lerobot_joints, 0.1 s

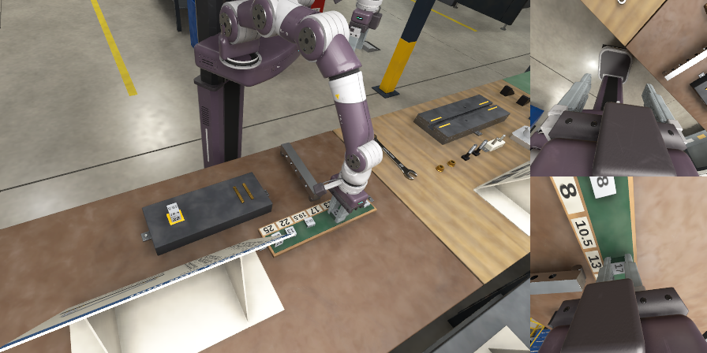R joints 24 64 10 66 -1 39 -83, 524 -395 25, 0 -1 -100, 86 -51 1, 23. L joints -33 6 14 106 0 54 33, 350 2 294, 0 0 -100, 0 -100 0, 94. Torso joints 793. Base. Camera 538 -946 700, -27 61 -74, 86 50 9
{"right_j1.pos": 23.7, "right_j2.pos": 63.8, "right_j3.pos": 10.3, "right_j4.pos": 66.3, "right_j5.pos": -0.6, "right_j6.pos": 39.2, "right_j7.pos": -82.8, "right_grip.pos": 24, "left_j1.pos": -32.7, "left_j2.pos": 6.2, "left_j3.pos": 14.0, "left_j4.pos": 106.2, "left_j5.pos": 0.0, "left_j6.pos": 53.7, "left_j7.pos": 32.7, "left_grip.pos": 100, "t1.pos": 792.7, "forward.pos": 0.0, "left.pos": 0.0, "turn_left.pos": 0.0}

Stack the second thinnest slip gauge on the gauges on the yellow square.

{"right_j1.pos": 23.7, "right_j2.pos": 63.0, "right_j3.pos": 10.2, "right_j4.pos": 66.7, "right_j5.pos": -0.6, "right_j6.pos": 39.6, "right_j7.pos": -82.8, "right_grip.pos": 0, "left_j1.pos": -32.7, "left_j2.pos": 6.2, "left_j3.pos": 14.0, "left_j4.pos": 106.2, "left_j5.pos": 0.0, "left_j6.pos": 53.6, "left_j7.pos": 32.8, "left_grip.pos": 100, "t1.pos": 792.9, "forward.pos": 0.0, "left.pos": 0.0, "turn_left.pos": 0.0}
